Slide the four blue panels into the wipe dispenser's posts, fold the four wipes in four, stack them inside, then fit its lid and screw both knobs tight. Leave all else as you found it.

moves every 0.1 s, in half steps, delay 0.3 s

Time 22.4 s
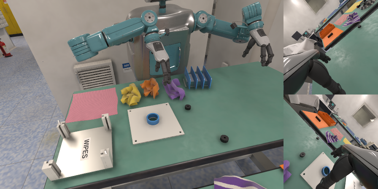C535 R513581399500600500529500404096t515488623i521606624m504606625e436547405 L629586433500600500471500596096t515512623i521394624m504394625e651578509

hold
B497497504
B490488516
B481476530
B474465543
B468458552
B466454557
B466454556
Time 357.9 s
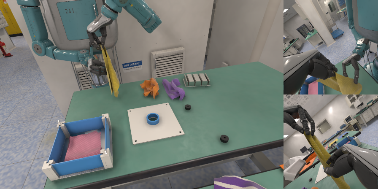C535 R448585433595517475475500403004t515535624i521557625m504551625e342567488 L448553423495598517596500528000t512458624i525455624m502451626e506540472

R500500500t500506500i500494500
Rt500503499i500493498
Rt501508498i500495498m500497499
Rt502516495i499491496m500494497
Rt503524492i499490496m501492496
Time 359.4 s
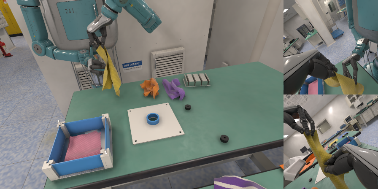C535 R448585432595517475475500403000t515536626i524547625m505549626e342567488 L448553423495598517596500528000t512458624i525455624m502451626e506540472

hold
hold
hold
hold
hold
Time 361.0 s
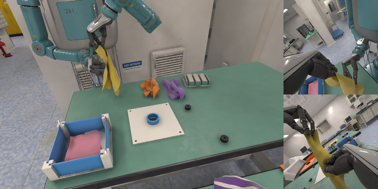C535 R448585432595517476475500403000t515536626i524547625m505549626e342567488 L448553423495598517596500528000t512458624i525455624m502451626e506540472

R487498494501478503500 L497500501502486501500
R485498493499474502500 L497500501502482501500
R485500493499472502500 L499500502502482501500
R484500492500472500500 L498500503502482501500
R484498492500472500500 L498500503502482501500
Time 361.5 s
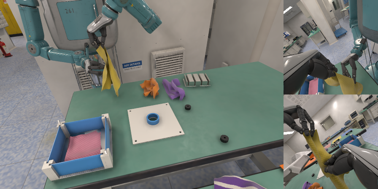C535 R446585432598518488488500401000t515536626i524547625m505549626e336566484 L448553423493598517593500536000t512458624i525454624m502451626e507541473

R485498493499470502500 L499500502502480501500
R485498493499470502500 L499500502502480501500
R487498491501472503500 L497500501502482501500
R485500493501472503500 L496500502502482501500
R485500493499472502500 L497500501502482501500
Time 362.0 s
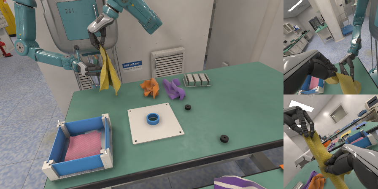C535 R442585431597519514515500401000t514536626i524547625m505549626e328562474 L447553424489598517586501552000t513458624i525454624m502451626e508543477

R483500496499472502500 L498500503502482501500
R481492492497476508500 L498502503503480499500
R476488489494482513500 L496502502503480499500
R470484490491486518500 L494502501502480501500
R468482494489488521500e452456445 L492502502499480502500
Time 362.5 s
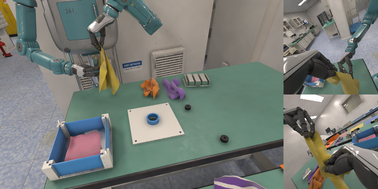C535 R438585430590521538539500408000t514537626i524547625m505549626e328562475 L446553425485597517576501565000t513458625i525454624m502452626e508545480

R467478493486490522500e455454452 L491504503499480502500
R468478491486492522500 L492504502502480501500
R466476490488492523500 L493504503502480501500
R468478491488492523500 L493504503502480501500
R468478491486492525500 L493504503502480501500
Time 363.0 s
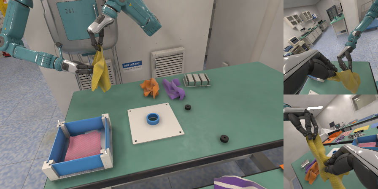C535 R430581428580541544549499413000t514537625i524547624m505549627e317552461 L444554425481597514562501578000t513458625i525454624m502452626e507547482

R466478490485492524500m500491495 L492504502502480501500
R468476491485494524500 L492504502499480502500
R471476493488496523500t503524491 L493502503499482502500
R477474495488498523500 L495502504500482500500
R480472494486500525500 L496504502500484500500
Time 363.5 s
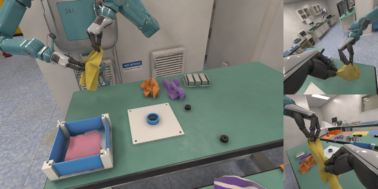C535 R420576425566562543555499416000t514537625i524547624m504549626e310545456 L442555426478597512546500589000t513458625i525454624m502452626e505550484

R483470494485502524500 L494504501500486500500
R483470494485504524500 L496504502500486500500
R483470494485504524500 L496504502501484498500
R484470495486504525500 L496504502501484498500
R484470495486506525500 L497504501500486500500
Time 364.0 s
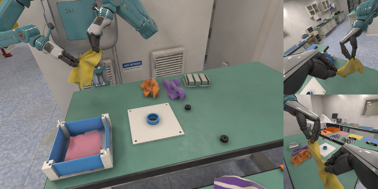C535 R414569424550580533555501416000t514537625i524547624m503549626e307540453 L441556426475597508533500594000t513458625i525454624m502452626e503552486

R484470495485506524500 L497504501500486500500
R484470495485504524500 L496504502500486500500
R484474495488504523500 L496504502500486500500
R489480495491502518500 L499504502500490500500
R492488497493502510500 L500504500501494498500
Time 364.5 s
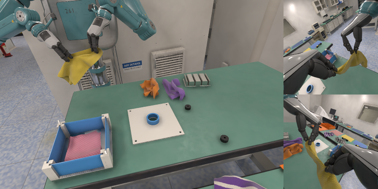C535 R409562421533592519550500413000t513538625i524547625m503549626e310537447 L439557426474597505520500598000t513458625i525454624m502452626e500554487

R494494498497500505500 L502502501499496497500
hold
hold
hold
hold
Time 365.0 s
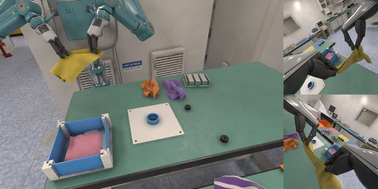C535 R406558420523596513548500412000t514538625i524548625m503549626e313534442 L438558427474597503513500599000t514458625i525454624m502451627e498555488

hold
hold
hold
hold
hold
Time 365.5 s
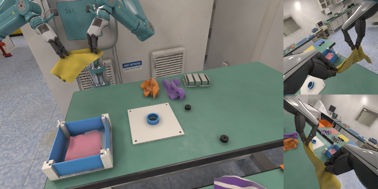C535 R406558420523596513548500412000t514538625i524548625m503549626e314534442 L438558427474597503512500599000t514458625i525454624m502451627e498556488

hold
hold
hold
Rt503521493i495491496m501492496
Rt503517494i496493497m501493496
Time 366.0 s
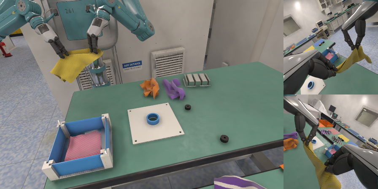C535 R406558420523596513548500412000t514538625i524548625m503549626e314534442 L438558427474597503512500599000t514458625i525454624m502451627e498556488

Rt503515496i497494498m501494497
Rt503513496i499495498m502495497
Rt503511497m502496498
Rt502510497i499495498
Ri499496499 L503500499
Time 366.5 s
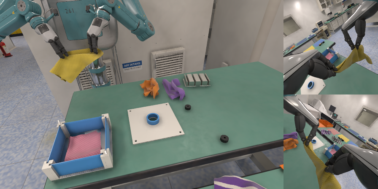C535 R406558420523596513548500412000t513538625i522550625m503549626e314534442 L439558427474597503512500599000t513458625i525454624m502451627e498555488

Rt501509497m500496498
hold
Rt501509498i499497499
hold
Rt502508498
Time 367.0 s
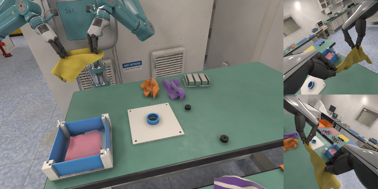C535 R406558420523596513548500412000t514537625i522549625m504549627e313534442 L439558427475597503512500599000t513458625i525454624m502451627e498555488

hold
hold
hold
R500500500
hold
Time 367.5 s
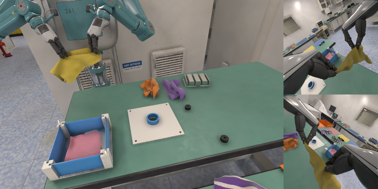C535 R406558420523596513548500412000t514537626i521550625m504549627e313534442 L439558427475597503512500599000t513458625i525454624m502451627e498555488

hold
hold
hold
Ri500497499
hold
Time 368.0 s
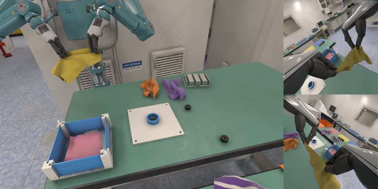C535 R406558420523596513548500412000t514537626i521550625m504549627e313534442 L439558427475597503512500599000t513458625i525454624m502451627e498555488

hold
hold
Rt501508498
hold
hold
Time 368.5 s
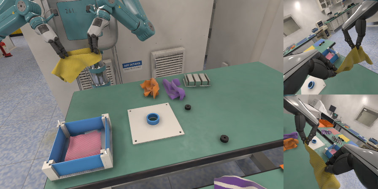C535 R406558420523596513548500412000t514537626i522550625m504549627e313534442 L439558427475597503512500599000t513458625i525454624m502451627e498555488

R502504501502500497500
R503508502504498493500t502511497i499495498m500495498
R505516503509496487500t502515495i499492497m501494497
R507522504512496482500t502516495
R508526505515496476500
R510528507515494474500i498492497
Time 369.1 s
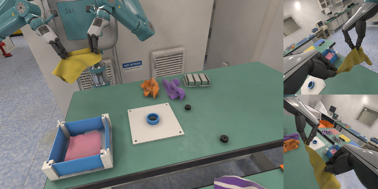C535 R407559421526595515549501413000t514538626i522550626m504549627e313535443 L439558427475597503512500599000t513458625i525454624m502451627e498555488

R512528508515494474500
R511528505516494475500
R511530505516494475500e486504517
R510530507515494474500e487504516
R512530508516496475500e493506515
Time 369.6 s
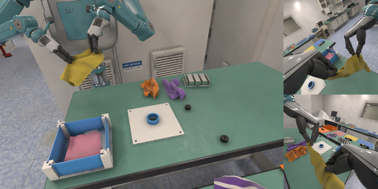C535 R410566423545585529554501416000t514538626i521549625m505549627e307538451 L439558427475597503512500599000t513458625i525454624m502451627e498555488

R513528509516496475500
R514526511517494478500
R514528511517494478500
R515526510518496476500
R514528511518496476500
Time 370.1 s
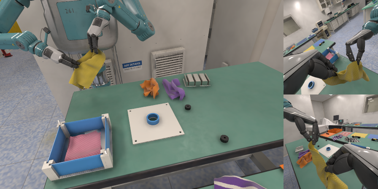C535 R414573425560567543558501419000t514538626i521549625m505549627e305539455 L439558427475597503512500599000t513458625i525454624m502451627e498555488

R516528513517494478500
R516526513517494478500
R517526514518494476500
R516526515518494476500
R516524515517496478500
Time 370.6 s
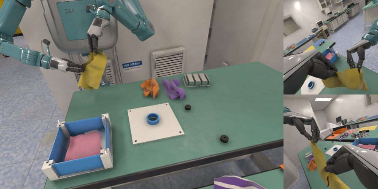C535 R419579429569545556562501422000t514538626i521549625m505549627e309545458 L439558427475597503512500599000t513458625i525454624m502451627e498555488

R516522515516498479500
R515516514513498484500
R511510512508500491500
R506504506505500496500
R502502501
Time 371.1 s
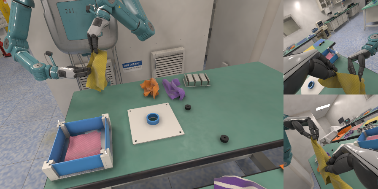C535 R423585433574521564565500424000t514538626i521549625m505549627e320556466 L439558427475597503512500599000t513458625i525454624m502451627e498555488

hold
hold
hold
hold
hold
